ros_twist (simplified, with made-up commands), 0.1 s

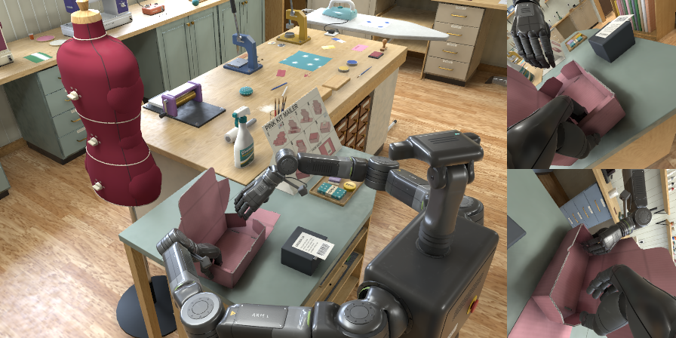R 607 -48 959, 43 1 -90, -6 100 -1, 30, tips 15 24 125, 21 70 126, 4 69 125, -12 70 121, -28 72 109. L 559 167 872, -8 -1 -100, -11 99 0, 3, tips 17 -40 123, 19 -59 125, 5 -57 123, -12 -53 121, -27 -54 109. Base. Camera -193 717 1920, 58 -57 -58, -71 -70 -2

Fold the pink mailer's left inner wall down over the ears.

right_twist: {linear: {x: 0.080, y: -0.046, z: -0.005}, angular: {x: 0.22, y: -0.50, z: 1.19}}
right_gripper: {position: 0.030}
right_thumb: {thumb_x: 0.000, thumb_y: 0.000, thumb_z: 0.000}
right_index: {index_x: 0.000, index_y: 0.000, index_z: 0.000}
right_middle: {middle_x: 0.000, middle_y: 0.000, middle_z: 0.000}
right_ring: {ring_x: 0.000, ring_y: 0.000, ring_z: 0.000}
right_little: {little_x: 0.000, little_y: 0.000, little_z: 0.000}
left_twist: {linear: {x: 0.000, y: 0.000, z: 0.000}, angular: {x: 0.00, y: 0.00, z: 0.00}}
left_gripper: {position: 0.000}
left_thumb: {thumb_x: 0.000, thumb_y: 0.000, thumb_z: 0.000}
left_index: {index_x: 0.000, index_y: 0.000, index_z: 0.000}
left_middle: {middle_x: 0.000, middle_y: 0.000, middle_z: 0.000}
left_ring: {ring_x: 0.000, ring_y: 0.000, ring_z: 0.000}
left_little: {little_x: 0.000, little_y: 0.000, little_z: 0.000}
cmd_vel: {linear: {x: 0.000, y: 0.000}, angular: {z: 0.00}}
